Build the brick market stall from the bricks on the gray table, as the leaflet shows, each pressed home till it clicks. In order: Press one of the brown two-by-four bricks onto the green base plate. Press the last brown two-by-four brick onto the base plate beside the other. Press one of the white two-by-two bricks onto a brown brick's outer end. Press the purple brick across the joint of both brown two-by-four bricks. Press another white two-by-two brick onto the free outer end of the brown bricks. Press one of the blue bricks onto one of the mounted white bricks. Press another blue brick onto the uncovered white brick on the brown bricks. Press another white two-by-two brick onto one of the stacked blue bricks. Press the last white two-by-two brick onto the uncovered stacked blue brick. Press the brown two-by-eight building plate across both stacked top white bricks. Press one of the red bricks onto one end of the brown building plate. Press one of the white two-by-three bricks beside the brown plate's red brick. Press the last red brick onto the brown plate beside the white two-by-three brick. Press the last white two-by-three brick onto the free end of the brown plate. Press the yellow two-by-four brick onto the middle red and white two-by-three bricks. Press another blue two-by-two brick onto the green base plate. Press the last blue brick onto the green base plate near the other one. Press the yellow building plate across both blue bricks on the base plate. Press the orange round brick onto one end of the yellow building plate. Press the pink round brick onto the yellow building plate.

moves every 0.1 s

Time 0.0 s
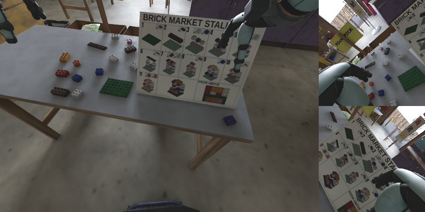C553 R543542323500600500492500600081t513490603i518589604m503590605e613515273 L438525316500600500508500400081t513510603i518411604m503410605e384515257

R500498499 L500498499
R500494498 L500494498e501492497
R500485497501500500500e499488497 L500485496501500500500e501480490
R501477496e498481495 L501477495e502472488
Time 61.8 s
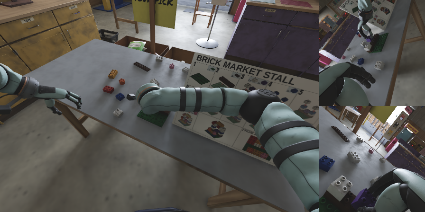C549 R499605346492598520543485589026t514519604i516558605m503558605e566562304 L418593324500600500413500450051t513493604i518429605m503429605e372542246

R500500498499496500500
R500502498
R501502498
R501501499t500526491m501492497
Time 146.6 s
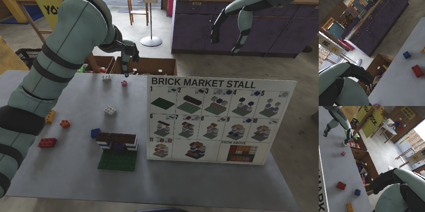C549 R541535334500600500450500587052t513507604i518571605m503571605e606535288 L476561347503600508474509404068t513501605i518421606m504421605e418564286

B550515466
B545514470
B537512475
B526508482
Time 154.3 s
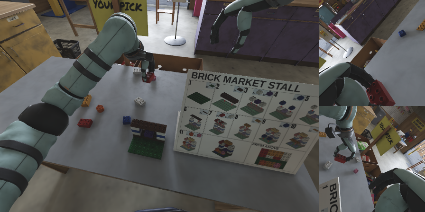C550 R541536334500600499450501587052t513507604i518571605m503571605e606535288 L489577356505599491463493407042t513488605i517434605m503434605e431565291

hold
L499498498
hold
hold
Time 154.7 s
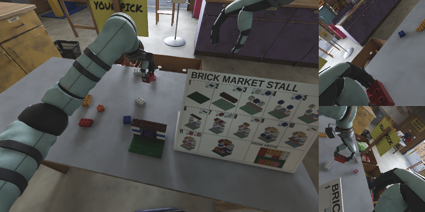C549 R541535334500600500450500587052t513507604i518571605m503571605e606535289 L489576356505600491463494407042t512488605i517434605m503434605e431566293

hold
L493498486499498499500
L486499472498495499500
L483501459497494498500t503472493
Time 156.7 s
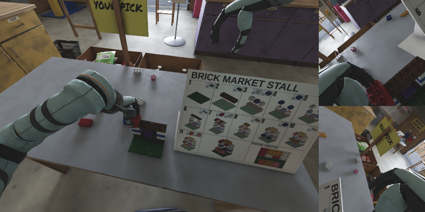C549 R541535334500600500450500587052t513507604i518571605m503571605e606535289 L479591314514598483480486403042t512488605i517434605m503434605e405578278

L501499497
L501499497
L501498497501500501500
L501499496505500504500
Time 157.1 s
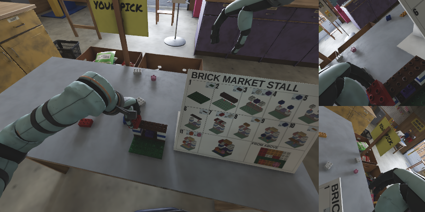C549 R541535334500600500450500587052t513507604i518571605m503571605e606535289 L480591313512598485480488403042t513488605i517434605m503434605e405578278

L502500495509501506500e506502502
L503500495510501508500e507502503
L502501495509500508500
L501503496506500504500
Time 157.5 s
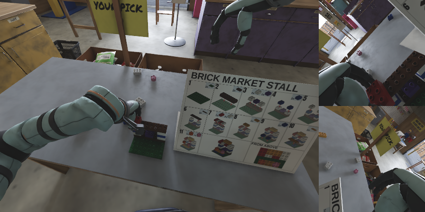C549 R541535334500600500450500587052t513507604i518571605m503571605e606536289 L480593312501600499481499402042t513488605i517434605m503434605e407578280

L501505498
L500507499
L499509499
hold
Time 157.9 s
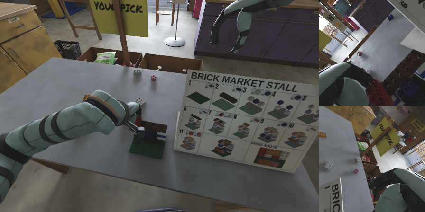C549 R541535334500600500450500587052t513507604i518571605m503571605e606536290 L480594313501600501481501402042t512488605i517434605m503434604e407579280

hold
L500507499
hold
L500506498t502478496i500514498m500508499
L500501498t500492500i500505500m500503500
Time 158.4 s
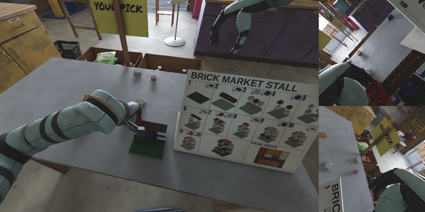C549 R541535334500600500450500587052t513507604i518571605m503571605e606536290 L480594313501600500481500402042t512489605i517434605m503434605e407579280

L500497498t500501500i500499500m500499500
L500497498t500501500i500499500m500499500
Lt500501500i500498500m500498500
L499497498t500502500i500498500m500498500
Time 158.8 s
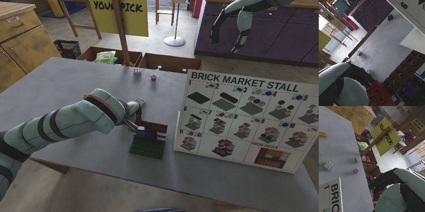C549 R541535334500600500450500587052t513507604i518571605m503571605e606536289 L480593312501600500480500402047t512491605i517432605m503432605e407578279

L499494499t500506500i500495500m500495500
L500484503500498501500t500509500i500490500m500489500
L499475510500493501500t500508500i500490500
L499478522500484500500i500494500e510474515
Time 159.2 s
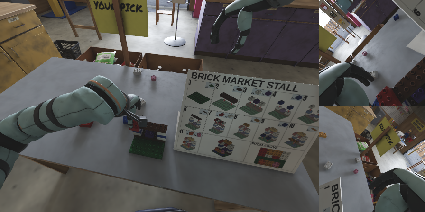C549 R541535334500600500450500587052t513507604i518571605m503571605e606536289 L480586316500600500489500401066t512500605i517422606m503422605e408571283

L498486535500476500500e515478515
L498494541500472500500e519480515
L497500542501471500500e522484514
L497506542501471500500e525489512
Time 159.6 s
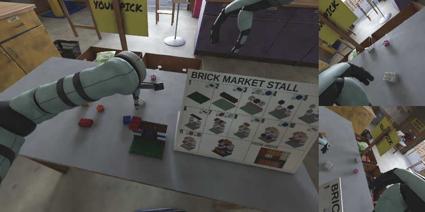C549 R541535334500600500450500587052t513507604i518571605m503571605e606535289 L479585334500600499531499405068t512501605i517421606m503421605e415561290

L497511542501470500500e529494510
L497520542501470500500e534503508
L498529540502472500500
L498536531502478501500
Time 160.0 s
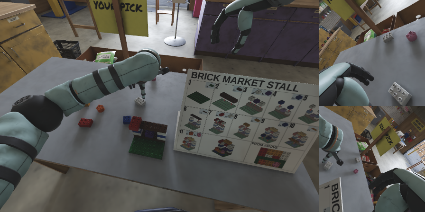C549 R541535334500600500450500587052t513507604i518571605m503571605e606535289 L478593351501600498565498424068t512501605i517421606m503421605e430560294

L498538521502485501500
L498533511502491500500
L498524504501496500500
L499513500
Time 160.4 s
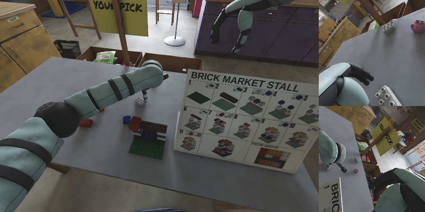C549 R541535334500600500450500587052t513507604i518571605m503571605e606535289 L477609357500600499577500436068t512501605i517421606m503421605e438566293

hold
hold
hold
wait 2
L498499498
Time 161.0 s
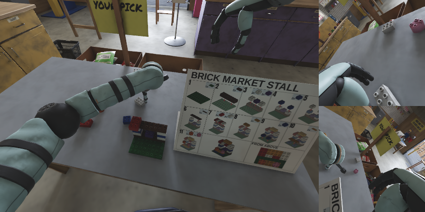C549 R541535334500600500450500587052t513507604i518571605m503571605e606535289 L477609358500600500576500435068t512501605i517421606m503421605e438566293

hold
hold
hold
L499507497t500496500i500504500m500506501
L499515497
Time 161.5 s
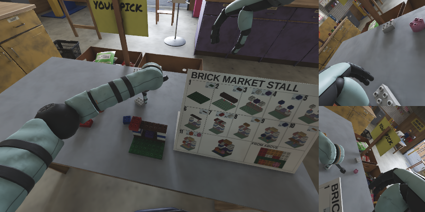C549 R541535334500600500450500587052t513507604i518571605m503571605e606535289 L477611357500600499576500435066t512500605i517422606m503422605e438567293

L499513498501499499500i500504500m500505500
L499507498t500497500i500504500m500505500
L499503498500500500500t500497500i500504500m500505500
Lt500497500i500504500m500505500
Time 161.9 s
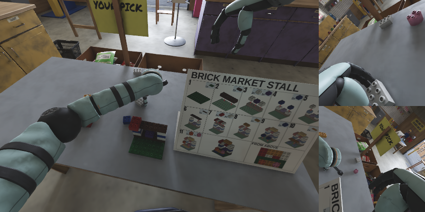C549 R541535334500600500450500587052t513507604i518571605m503571605e606535289 L477616357500600500577500436055t512496605i517427606m503429605e438570292

Lt500497500i500504500m500505500
Lt500496500i501504500m500505500
Li501504500m500505500
Lt500496500i500505500m500505500
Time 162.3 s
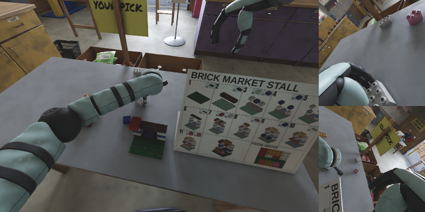C549 R541535334500600500450500587052t513507604i518571605m503571605e606535289 L477616357500600500577500436047t513493605i518432606m503435606e438570292

Lt500501500i500505500m501500500
Li500505500
Lt500495499m500503499
Lt501482498i499509498m500507498
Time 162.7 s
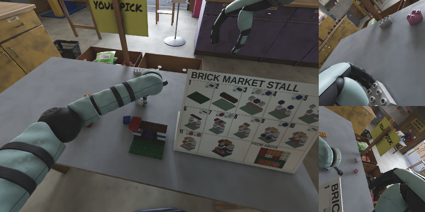C549 R541535334500600500450500587052t513507604i518571605m503571605e606535289 L477616357500600500577500436045t512494605i518436606m504436605e438570292

Lt502472495i499515496m500510497
Lt502471495i499516496
Lt502470494i500518495m500512497
hold
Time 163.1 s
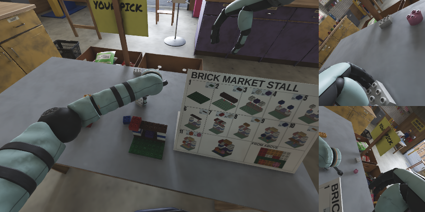C549 R541535334500600500450500587052t513507604i518571605m503571605e606535289 L477616357500600500577500436042t513491605i517437605m503437605e438570292

hold
L499485499i499517496
L500470497500502500500
L500458492500506500500
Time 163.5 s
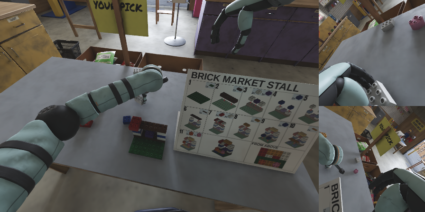C549 R541535334500600500450500587052t513507604i518571605m503571605e606535289 L477609357500600500576500435042t513492605i517437605m503437605e437567293

L500451485500511500500
L500453475500517500500
L501459466500523500500
L502469460499526499500
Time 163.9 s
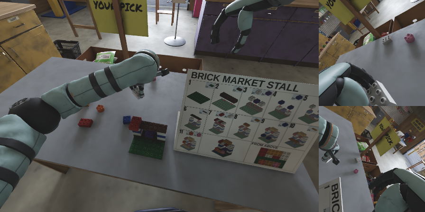C549 R541535334500600500450500587052t513507604i518571605m503571605e606535289 L478590347500600501557501418042t513491605i517437605m503437605e426561293

L503478457499527499500
L506486457498528498500
L511490457496528497500
L516492458494527495500
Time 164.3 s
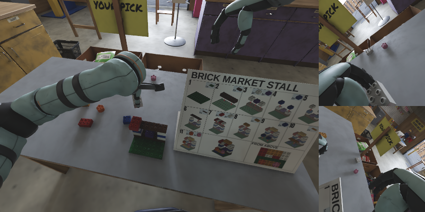C549 R541535334500600500450500587052t513507604i518571605m503571605e606535289 L481583328503600499518498402042t513491605i517437605m503437605e415562289

L520493460493525493500e498517494
L518500465492522493500
L513508472492518494500
L505515483495511496500
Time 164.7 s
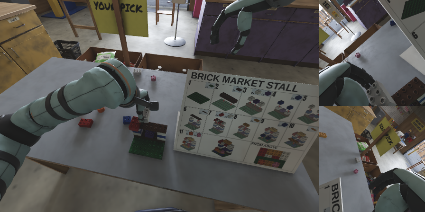C549 R541535334500600500450500587052t513507604i518571605m503571605e606536289 L489584314510599486484488402042t513491605i517437605m503437605e414571287

L497517493497505498500
L496510497498502499500
hold
hold
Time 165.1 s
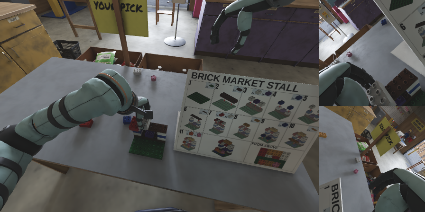C549 R541535334500600500450500587052t513507604i518571605m503571605e606536289 L489589312512598483479486403042t513491605i517437605m503437605e413576284

hold
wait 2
L500499500
hold
hold
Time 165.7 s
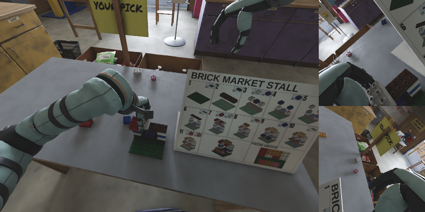C549 R541535334500600500450500587052t513507604i518571605m503571605e606536289 L489589312512598483479486403042t513491605i517437605m503437605e413576284

Lt501470493
hold
hold
L497500499501501499500
L495502500e499512494
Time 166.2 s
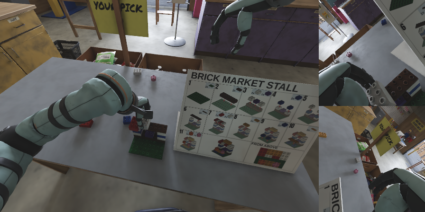C549 R541535334500600500450500587052t513507604i518571605m503571605e606536289 L488590312512598484478486403042t512491604i517437605m503437605e413577283

L496503500500501500500
L498503499
L500502499
L500502499
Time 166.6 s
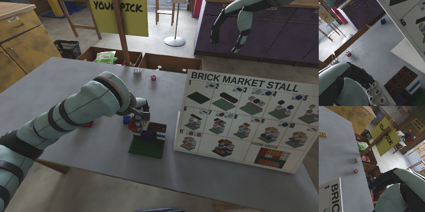C549 R541535334500600500450500587052t513507604i518571605m503571605e606535289 L487591312512598483478486404042t512491604i517437605m503437605e413580282

L500500498
L501499496
hold
L501499497501500500500
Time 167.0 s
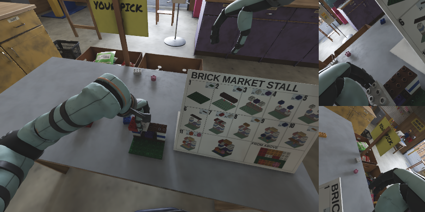C549 R541535334500600500450500587052t513507604i518571605m503571605e606536289 L488592312512598483478486403042t512491604i517437605m503437605e413580282

L502500496504500503500
L502500495508501507500
L503501494510501508500
L502502495510500507500
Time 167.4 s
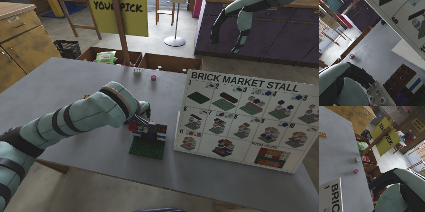C549 R541535334500600500450500587052t513507604i518571605m503571605e606536289 L489592311503600494478495403042t512491604i517437605m503437605e414578283

L501503497506500504500
L500505498
L500508499
L500511499
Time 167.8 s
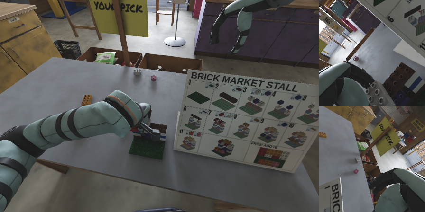C549 R541535334500600500450500587052t513507604i518571605m503571605e606536290 L489593311499600500478500402042t511492604i517437605m503437605e415578284

Lt503471494i500518495e502513495
hold
hold
hold
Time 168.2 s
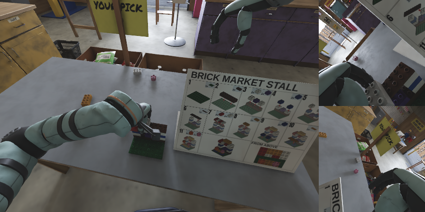C549 R541535334500600500450500587052t513507604i518571605m503571605e606536290 L489593311499600500478500402042t511492604i517438605m503438604e416579284

L500503498t502477497i500513498m500508499
L500498499500500500500t501492500i500504500m500503500
L500498499t500501500i500499500m500500499
Lt500501500m500499500
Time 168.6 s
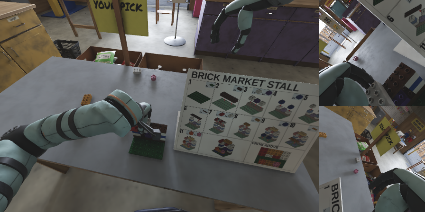C550 R541535334500600500450500587052t513507604i518571605m503571605e606535289 L489593311499600500478500402044t511494604i517437605m503437605e416578284

Lt500501500i500498500m500498500
L499498498t500501500i500498500m500497500
L498496497500499499500t501504500i500493500m500493500
L498495496500498499500t501505500i500490500m500490500
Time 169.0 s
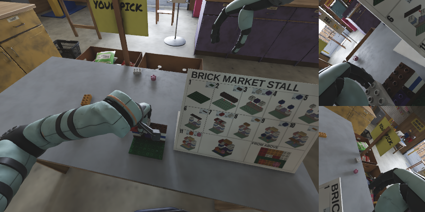C549 R541535334500600500450500587052t513507604i518571605m503571605e606535289 L489592310500600500479500402050t511496604i517434605m503433605e415578284

L498496497t501502500
Lt501499500
Li500498500m501498500
hold
Lt500496500i500504500m500503500
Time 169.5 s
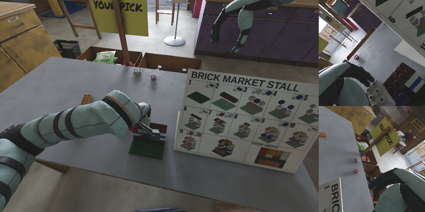C549 R541535334500600500450500587052t513507604i518571605m503571605e606535289 L488592310500600500480500402060t512498604i517425605m504425605e415577284

Lt500493500i500506500m500505500
Li500506500m500505500
Lt500494500i500506500m500505500
Lt500495500i501505500m500505500
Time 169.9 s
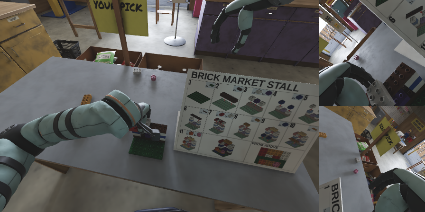C549 R541535334500600500450500587052t513507604i518571605m503571605e606535289 L488592310500600500480500402047t513491604i517432605m503431605e415577284

Lt500495500i501502500m500505500
Lt500500501i500500501m500499500
Lt501490500i499506500m500502500
Lt502479497i499513498m500506499
Lt502472493i500518496m500509498
Li500518496m500509498
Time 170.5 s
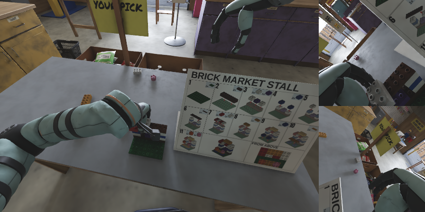C549 R541535334500600500450500587052t513507604i518571605m503571605e606535289 L488592310500600500480500402042t513488605i518434605m503433605e415577284

Lt502472493i500520496m500511498
hold
hold
hold
L500497499
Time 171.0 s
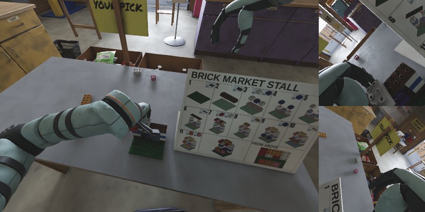C549 R541535334500600500450500587052t513507604i518571605m503571605e606535289 L488592310500600500480500402042t513488605i518434606m503434605e415577284

L500495499
L499494499
L499493499500500499500
L498494500497499497500
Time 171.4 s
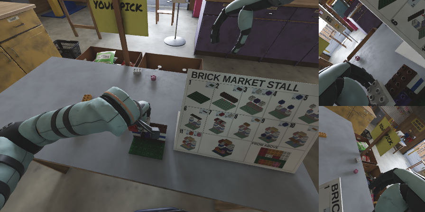C549 R541535334500600500450500587052t513507604i518571605m503571605e606535289 L488590310501600499480499402042t513489605i518435606m503434605e415575285

L497496501494498495500
L496497501493497494500
L496497501493497494500
L497497501493498494500e497507495
